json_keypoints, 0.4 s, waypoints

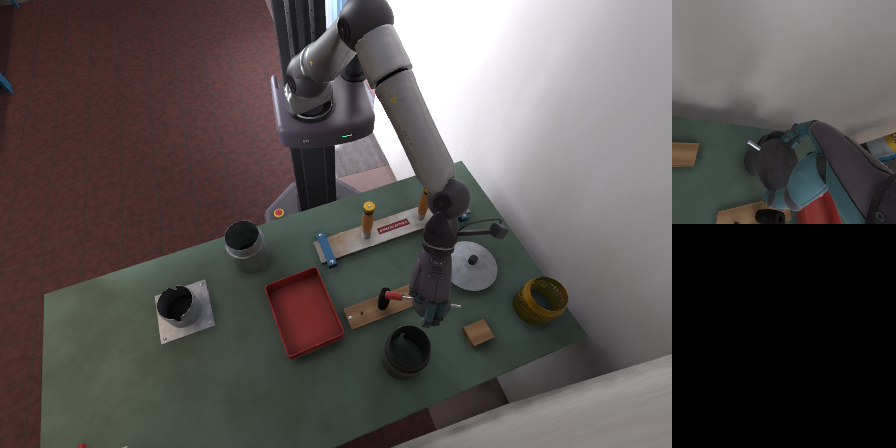R 686 165 215, 1 -1 -100, 94 -35 2, 72, tips 15 4 124, 24 92 125, 6 91 125, -10 42 56, -22 42 51. Base. Camera 926 -69 987, -51 8 -86, 18 98 -2
{"arm": {"points": [684.3, 165.8, 335.4, 642.7, 180.8, 214.6, 729.2, 148.5, 216.1], "thumb": [15.2, 4.4, 124.5], "index": [24.0, 92.2, 125.3], "middle": [5.9, 91.3, 125.1], "ring": [-10.4, 42.3, 56.1], "little": [-22.0, 41.8, 50.7]}, "base": [0.0, 0.0, 0.000]}

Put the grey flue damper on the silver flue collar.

{"arm": {"points": [640.3, 12.3, 310.0, 610.3, 33.6, 189.3, 673.2, -12.5, 190.7], "thumb": [16.2, 32.4, 121.6], "index": [22.9, 78.6, 125.6], "middle": [6.0, 77.8, 123.4], "ring": [-10.6, 42.5, 55.9], "little": [-21.5, 41.4, 51.5]}}
